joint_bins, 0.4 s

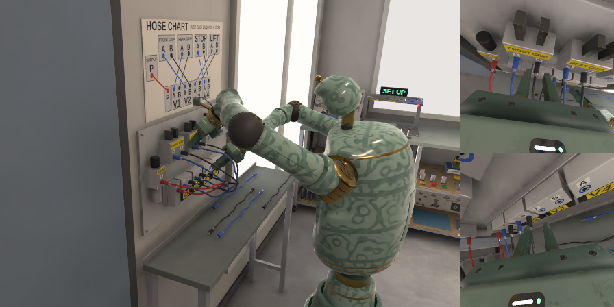R joints 112 29 -104 110 -144 61 -85, 576 -12 229, 64 39 -66, 0 -86 -51, 24. L joints 140 38 -109 106 -120 85 -136, 579 169 380, 65 0 -76, 0 -100 0, 24. Torso joints 282. Base. Camera -47 1267 773, 38 -87 -32, -91 -41 3

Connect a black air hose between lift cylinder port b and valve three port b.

142 136 132 154 130 145 134 56 143 134 132 144 134 141 129 56 128 128 128 128
